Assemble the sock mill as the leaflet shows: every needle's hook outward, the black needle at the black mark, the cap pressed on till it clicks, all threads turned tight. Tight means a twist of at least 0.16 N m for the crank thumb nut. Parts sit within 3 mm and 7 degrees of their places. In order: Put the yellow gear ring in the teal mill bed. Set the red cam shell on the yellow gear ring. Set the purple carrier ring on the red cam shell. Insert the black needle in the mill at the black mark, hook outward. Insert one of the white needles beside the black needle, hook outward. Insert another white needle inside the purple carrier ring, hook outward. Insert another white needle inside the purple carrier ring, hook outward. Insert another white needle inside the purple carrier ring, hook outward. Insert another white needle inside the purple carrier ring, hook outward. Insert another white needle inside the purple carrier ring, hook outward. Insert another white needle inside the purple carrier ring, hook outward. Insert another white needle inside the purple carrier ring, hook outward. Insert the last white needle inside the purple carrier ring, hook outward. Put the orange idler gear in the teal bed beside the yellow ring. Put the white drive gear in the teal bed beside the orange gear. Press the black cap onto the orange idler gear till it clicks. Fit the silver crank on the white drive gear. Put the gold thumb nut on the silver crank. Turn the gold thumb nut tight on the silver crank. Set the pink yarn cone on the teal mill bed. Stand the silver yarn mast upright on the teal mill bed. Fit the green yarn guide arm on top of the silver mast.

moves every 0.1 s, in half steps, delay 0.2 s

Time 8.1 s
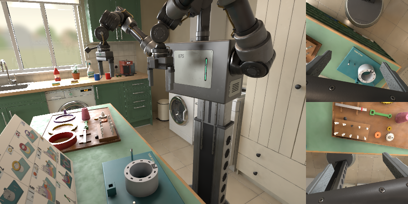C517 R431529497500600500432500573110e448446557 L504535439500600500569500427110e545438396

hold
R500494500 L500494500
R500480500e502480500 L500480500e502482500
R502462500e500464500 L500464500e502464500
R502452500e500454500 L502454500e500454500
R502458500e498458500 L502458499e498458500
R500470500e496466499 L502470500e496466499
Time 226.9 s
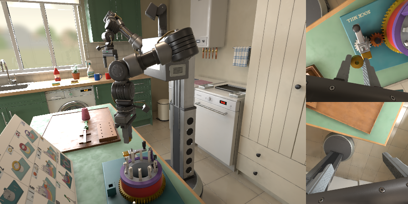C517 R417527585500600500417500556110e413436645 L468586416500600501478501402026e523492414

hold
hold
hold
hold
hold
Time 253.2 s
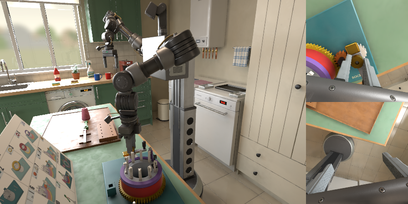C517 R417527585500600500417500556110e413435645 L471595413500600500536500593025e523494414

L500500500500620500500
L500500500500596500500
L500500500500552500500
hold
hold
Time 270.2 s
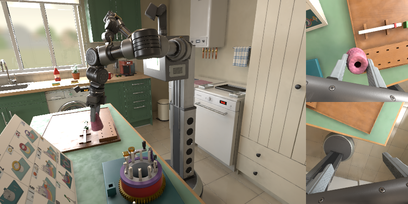C517 R417528585500600500417500556110e413436645 L425573446480598501504499600041e491490426

L566482386498470501500
L564482386498470501500
L564482384498470501500
L564480384498470501500
L564482386496470501500
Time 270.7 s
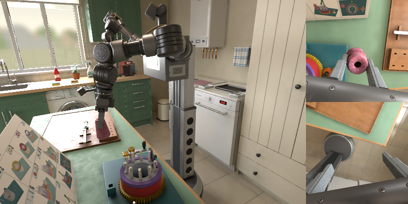C517 R417528585500600500417500556110e413436645 L441568418480598494478501597041e512488417

L564482388495470503500
L564482388497470503500
L566482386497470503500e544494496
L564482384497470503500
L564480386497470503500
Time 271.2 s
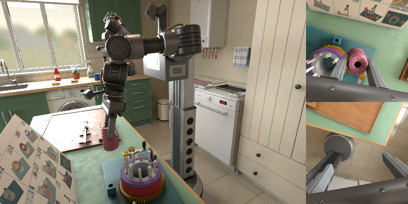C517 R417528585500600500417500556110e413436645 L457564389480597487453502588041e527489414

L564482386497470505500
L564488388495472505500
L562498387495472505500
L555528398497474505500
L547558414497478503500
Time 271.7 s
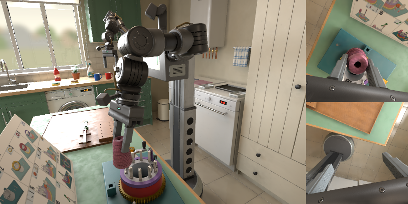C517 R417528585500600500417500556110e413436645 L473560360480596481433501574041e532488414

L529576445498486501500
L510574474498494501500
L501548494
L500518502
L500500502
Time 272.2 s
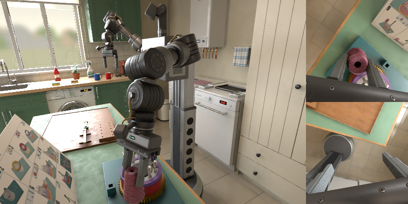C517 R417528585500600500417500556110e413436645 L481575345480595477423500564041e525496414

hold
hold
hold
hold
hold
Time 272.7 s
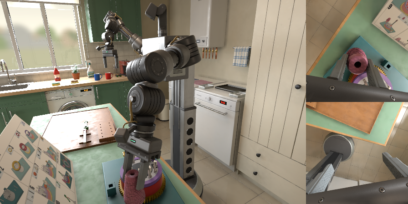C517 R417528585500600500417500556110e413436645 L481576345480595476423500564041e525498414

hold
L500498502
hold
L498504501
L496508501
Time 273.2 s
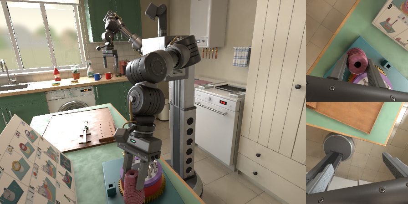C517 R417527585500600500417500556110e413436645 L481576345480595477423500564041e525498414

L496510501
L498510501
L500512500
L502512500
L502510500
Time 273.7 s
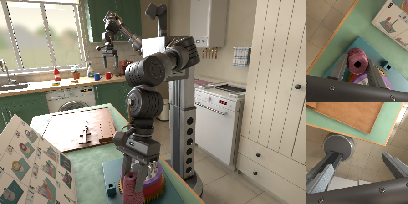C517 R417528585500600500417500556110e413436645 L480578345480595477423500564041e524499414

hold
L500502500
hold
hold
L500502502
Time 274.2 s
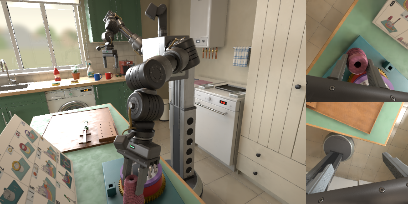C517 R417527585500600500417500556110e413436645 L480580345480595477423500564041e524500414

L500516502
L502534500
L500544500
L500546500
L500544500
L500540500
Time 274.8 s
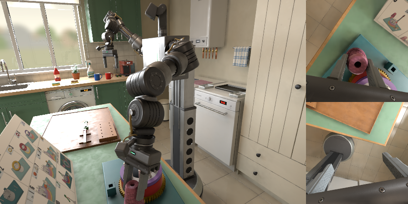C517 R417527585500600500417500556110e413436645 L480586345480595477423500564041e523503414

L500526500
hold
hold
hold
hold
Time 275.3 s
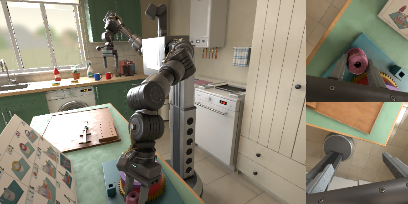C517 R417528585500600500417500556110e413436645 L480594345480595477423500564041e520509415

hold
L500498502
hold
hold
hold
L500498500500500500514
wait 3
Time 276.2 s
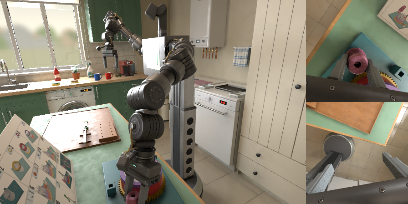C517 R417528585500600500417500556110e413436645 L480594345480595477423500564041e521508415

hold
hold
L500488500
L500464500
L501434502499502498500
L502410509499504498500
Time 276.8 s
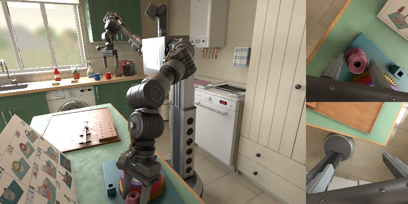C517 R417528585500600500417500556110e413436645 L480592345480595477423500564055e521508415

L506406526498512489500
L512416554495526476500
L516442580494540466473e548446499
L521476593494548457500e534458502
L524502598496550456500e514478501
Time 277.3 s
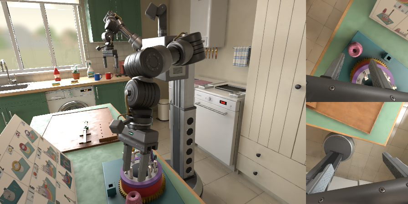C517 R417527585500600500417500556110e413436645 L482572352487596476432510573055e529495414

L523516596500550457500e496488501
L521518585503544462500e485492501
L516516570503536468500
L513512548504524476500
hold
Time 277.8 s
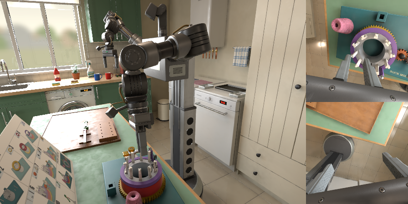C517 R417527585500600500417500556110e413436645 L487572374510596473473528592028e533489414

hold
hold
hold
hold
B500500497
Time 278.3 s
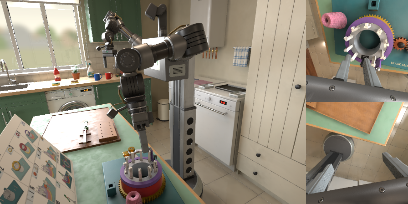C517 R417528585500600500417500556110e413436645 L488573379515595474482529594028e531489414

L500500502 B500500489
B500500476
L498498501 B500500464
L495498503 B500500453
R499500506 B500500443
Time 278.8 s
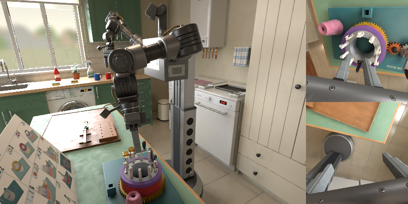C517 R418527590500600500420500560110e416436649 L479574380514595473487529595028e526489414

L497498503 B500500435
B500500429
R501500502 L500498502 B500500425
B500500423
B500500422
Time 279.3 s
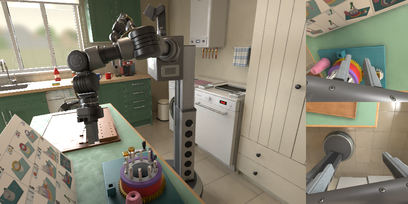C517 R424527615500600500436500577110e435436671 L435574397507595471509529595028e491489418

B500500424
B500500429
B500500436
B500500443
B500500452
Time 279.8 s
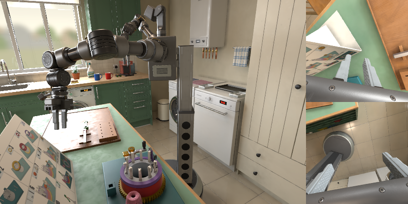C517 R439528642500600500460500592110e465436692 L389573429499595470535529589028e448489434

B500500461
R499500498 L500500498 B500500474
L503500497 B500500487
L503500495
hold
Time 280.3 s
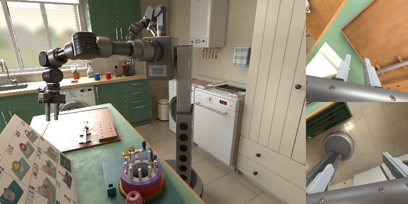C517 R450528653500600500474500596110e486436701 L370573450495595470548529583028e426489448

hold
R500500500 L500500500
hold
hold
hold
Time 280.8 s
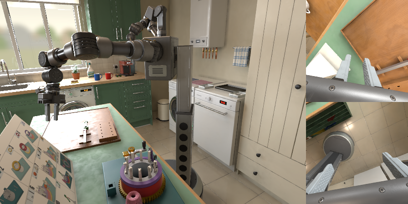C517 R450528653500600500474500596110e486436701 L370573449495595470548529583028e426489448

hold
L516512510496510493500
L534526520492520484500e484494517
L554542533486530474500e473496529
L564550542483538467500
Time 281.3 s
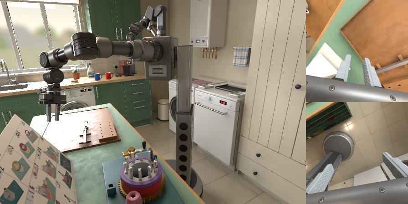C517 R450527653500600500474500596110e486436701 L372575450496595469552529580028e425489449

L577558549483544459500e456514549
L579560549486544456500e448514562
L576558545487540458500e450518564
L568552541489536460500
L556540534491528467500
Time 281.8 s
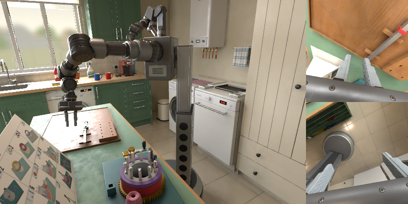C517 R450527653500600500474500596110e486436701 L389588461512588454583517554028e416490459

L539528526495520476500
L523518514499512485500
hold
hold
hold
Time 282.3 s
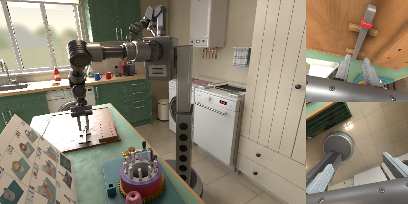C517 R450528653500600500474500596110e486436701 L400596467521582447593500536028e408496471

hold
hold
L496522499
L494544499500502500500
L496558499
L498552500500500500472
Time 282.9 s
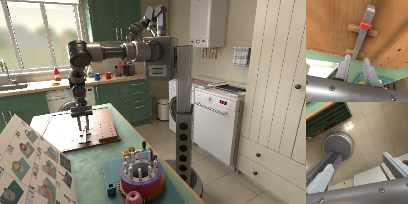C517 R450528653500600500474500596110e486436701 L399598467521582447593500536028e408497471

L498532500
L500512502500500502500
hold
hold
hold
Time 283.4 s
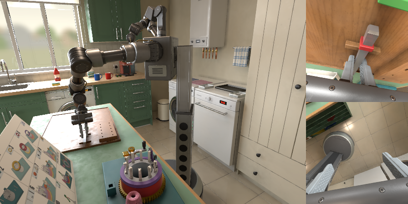C517 R450528653500600500474500596110e486436701 L399608467521582447593500536012e406504474

hold
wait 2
L502476500
L507452506
L527440525e503448497
L555444544e494448515
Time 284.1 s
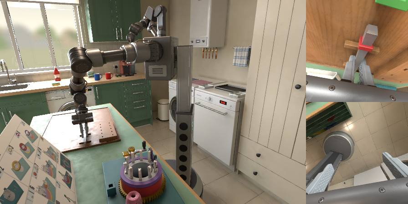C517 R450528653500600500474500596110e486436701 L399606467520582446593500536011e407504474

L572456560e487454530
L576468563e483464537
L565478554e485482540
L549488538e489494528
L528494521
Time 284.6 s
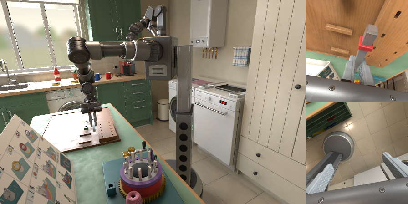C517 R450527653500600500474500596110e486435701 L412594478519582446594501535011e405492477

hold
hold
hold
hold
hold
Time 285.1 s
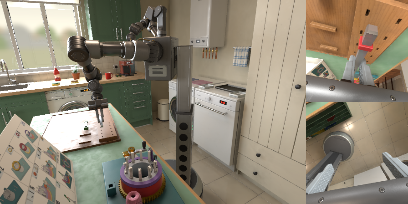C517 R450527653500600500474500596110e486436701 L418593483520582446593500536011e404491480

hold
L500502500
hold
hold
hold
hold
